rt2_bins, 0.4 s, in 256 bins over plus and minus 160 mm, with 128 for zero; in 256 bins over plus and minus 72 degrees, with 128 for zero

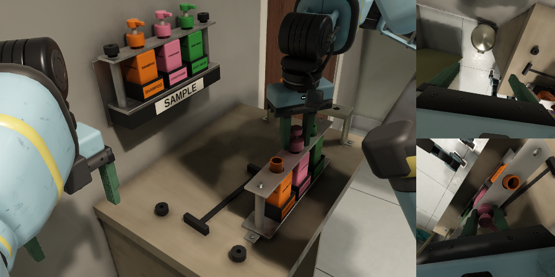R 390 -80 930, 0 0 -100, 62 78 0, 33. L 517 322 978, 0 0 -100, 0 -100 0, 110. Base. Camera 162 465 1309, 54 -65 -54, -79 -61 -6

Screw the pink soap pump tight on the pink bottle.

0 128 127 128 128 129 49 193 128 128 128 128 128 128 0 128 128 128
